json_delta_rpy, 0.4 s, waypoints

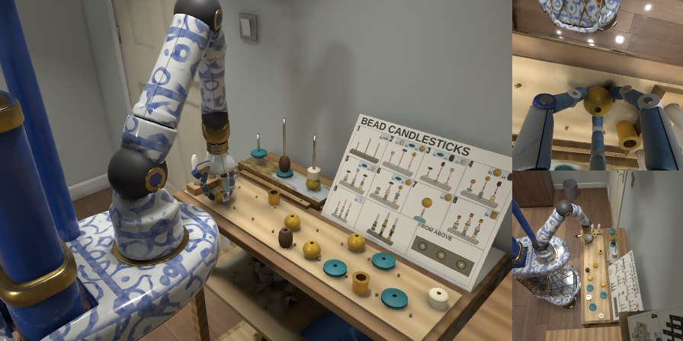R 378 170 33, 0 0 -100, 34 94 0, 38, tips 0 -26 146, 24 14 146, -23 14 146. Base. Camera -252 -702 688, 58 66 -47, 74 -67 -4

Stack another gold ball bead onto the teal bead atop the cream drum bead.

{"arm": {"position": {"x": 16.7, "y": 5.3, "z": 36.4}, "rotation": {"roll": 0.5, "pitch": -0.1, "yaw": 0.5}, "grip": 0.16, "thumb": {"thumb_x": 0.0, "thumb_y": 8.1, "thumb_z": -2.8}, "index": {"index_x": -10.4, "index_y": -5.6, "index_z": -3.8}, "middle": {"middle_x": 10.4, "middle_y": -5.6, "middle_z": -3.8}}}
